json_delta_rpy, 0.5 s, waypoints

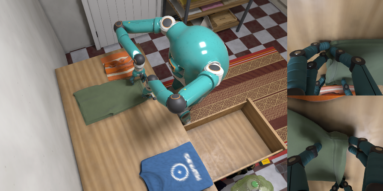R 376 -117 828, 9 -1 -100, -99 4 -9, 58, tips 0 -38 146, 12 36 147, -12 37 147. L 381 25 826, 9 -15 -98, 99 -4 10, 0, tips 0 -3 143, 12 -19 143, -12 -7 148. Base. Camera 721 679 2103, -22 -45 -86, -88 47 -2

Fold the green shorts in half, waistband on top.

{"right": {"position": {"x": -3.6, "y": 0.2, "z": -1.1}, "thumb": {"thumb_x": 0.0, "thumb_y": -0.5, "thumb_z": -0.1}, "index": {"index_x": 0.0, "index_y": 0.4, "index_z": 0.0}, "middle": {"middle_x": 0.0, "middle_y": 0.7, "middle_z": -0.6}}, "left": {"position": {"x": -0.3, "y": -0.2, "z": 0.0}, "thumb": {"thumb_x": 0.0, "thumb_y": -20.6, "thumb_z": -14.6}, "index": {"index_x": 0.0, "index_y": 2.5, "index_z": -0.7}, "middle": {"middle_x": 0.0, "middle_y": 26.7, "middle_z": -13.9}}}
